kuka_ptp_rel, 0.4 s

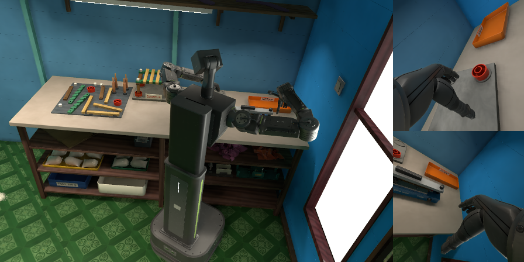R joints 135 80 -118 128 78 -73 50, 451 -301 276, 0 0 -100, 100 0 0, 81, tips 13 -10 103, 18 89 104, 3 90 105, -11 90 102, -24 88 86. L joints 92 48 -110 87 56 -35 51, 652 232 103, 15 -3 -99, -97 19 -16, 77, tips 13 6 105, 18 -84 105, 3 -84 105, -11 -84 103, -24 -84 88. Torso joints 698. Base. Camera -1134 -584 1184, 71 37 -59, 52 -85 8

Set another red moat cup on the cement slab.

R: PTP_REL {A1 -0.02, A2 -0.08, A3 0.01, A4 -0.07, A5 0.03, A6 0.01, A7 0.00}
L: PTP_REL {A1 2.81, A2 15.36, A3 2.05, A4 13.82, A5 -3.88, A6 -9.86, A7 6.78}
L: GRIP(76.7)
